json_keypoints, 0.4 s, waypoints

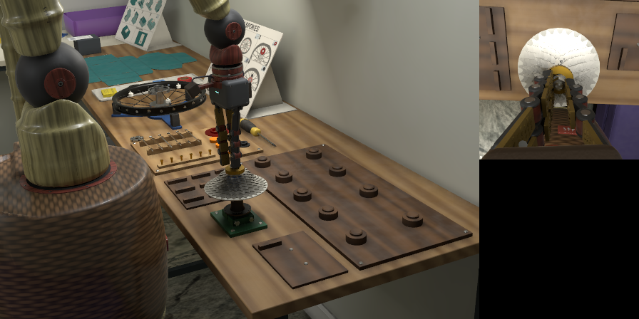R 376 50 960, -1 -1 -100, 17 -99 1, 14. Camera -1 -1190 1487, 28 88 -38, 94 -32 -6
{"arm": {"points": [377.2, 50.7, 1079.9, 373.5, 66.7, 959.8, 379.3, 33.1, 960.0]}}

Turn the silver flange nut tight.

{"arm": {"points": [378.3, 54.1, 1080.4, 383.9, 61.6, 960.3, 370.8, 46.5, 960.4]}}
